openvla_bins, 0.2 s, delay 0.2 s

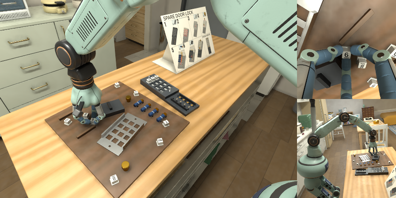R -198 71 594, -4 77 63, -88 -33 34, 16, tips 0 -16 146, 14 8 146, -14 8 146. Base. Camera 467, 4 -77 -63

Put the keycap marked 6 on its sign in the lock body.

129 118 120 128 129 129 2 128 128 128 128 128 128 128 128 128 128 128 128
